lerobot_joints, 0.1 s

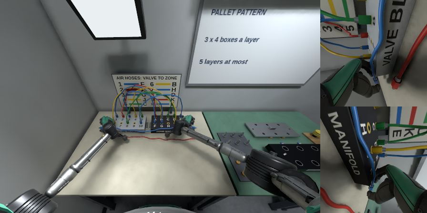R joints 42 24 -69 76 -11 -81 41, 549 -216 39, 7 -72 -69, 100 6 3, 31, tips 15 24 125, 24 70 126, 7 70 126, -10 40 66, -21 39 60. L joints 16 28 -28 81 -32 -61 21, 542 385 42, 10 79 -61, -99 7 -7, 30, tips 15 -24 124, 24 -69 125, 6 -69 125, -10 -40 66, -22 -39 60. Torso joints 399. Base. Head 0 40. Camera 90 0 616, 76 0 -65, 0 -100 0
{"right_j1.pos": 42.0, "right_j2.pos": 23.8, "right_j3.pos": -69.1, "right_j4.pos": 75.5, "right_j5.pos": -10.9, "right_j6.pos": -81.4, "right_j7.pos": 41.0, "right_grip.pos": 32, "right_thumb_x.pos": 14.9, "right_thumb_y.pos": 24.1, "right_thumb_z.pos": 124.5, "right_index_x.pos": 23.9, "right_index_y.pos": 69.6, "right_index_z.pos": 125.8, "right_middle_x.pos": 6.6, "right_middle_y.pos": 69.6, "right_middle_z.pos": 125.6, "right_ring_x.pos": -9.9, "right_ring_y.pos": 40.0, "right_ring_z.pos": 66.2, "right_little_x.pos": -21.0, "right_little_y.pos": 38.7, "right_little_z.pos": 59.7, "left_j1.pos": 16.2, "left_j2.pos": 27.6, "left_j3.pos": -28.1, "left_j4.pos": 81.0, "left_j5.pos": -32.1, "left_j6.pos": -61.3, "left_j7.pos": 20.6, "left_grip.pos": 31, "left_thumb_x.pos": 15.0, "left_thumb_y.pos": -24.2, "left_thumb_z.pos": 124.4, "left_index_x.pos": 23.9, "left_index_y.pos": -69.2, "left_index_z.pos": 125.4, "left_middle_x.pos": 6.2, "left_middle_y.pos": -69.4, "left_middle_z.pos": 124.9, "left_ring_x.pos": -9.9, "left_ring_y.pos": -40.1, "left_ring_z.pos": 65.8, "left_little_x.pos": -21.7, "left_little_y.pos": -39.0, "left_little_z.pos": 59.8, "t1.pos": 398.6, "forward.pos": 0.0, "left.pos": 0.0, "turn_left.pos": 0.0, "pan.pos": 0.0, "tilt.pos": 40.1}

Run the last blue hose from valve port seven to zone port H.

{"right_j1.pos": 42.0, "right_j2.pos": 23.8, "right_j3.pos": -69.1, "right_j4.pos": 75.5, "right_j5.pos": -10.9, "right_j6.pos": -81.3, "right_j7.pos": 41.0, "right_grip.pos": 21, "right_thumb_x.pos": 14.9, "right_thumb_y.pos": 30.1, "right_thumb_z.pos": 124.5, "right_index_x.pos": 23.9, "right_index_y.pos": 62.6, "right_index_z.pos": 125.8, "right_middle_x.pos": 6.6, "right_middle_y.pos": 63.6, "right_middle_z.pos": 125.6, "right_ring_x.pos": -10.0, "right_ring_y.pos": 40.1, "right_ring_z.pos": 65.9, "right_little_x.pos": -20.7, "right_little_y.pos": 38.7, "right_little_z.pos": 59.8, "left_j1.pos": 16.4, "left_j2.pos": 27.5, "left_j3.pos": -28.2, "left_j4.pos": 80.9, "left_j5.pos": -32.1, "left_j6.pos": -61.4, "left_j7.pos": 20.5, "left_grip.pos": 23, "left_thumb_x.pos": 15.0, "left_thumb_y.pos": -29.2, "left_thumb_z.pos": 124.4, "left_index_x.pos": 23.9, "left_index_y.pos": -64.1, "left_index_z.pos": 125.4, "left_middle_x.pos": 6.2, "left_middle_y.pos": -65.4, "left_middle_z.pos": 124.9, "left_ring_x.pos": -9.9, "left_ring_y.pos": -40.0, "left_ring_z.pos": 65.7, "left_little_x.pos": -21.6, "left_little_y.pos": -39.0, "left_little_z.pos": 59.9, "t1.pos": 398.6, "forward.pos": 0.0, "left.pos": 0.0, "turn_left.pos": 0.0, "pan.pos": 0.1, "tilt.pos": 40.1}
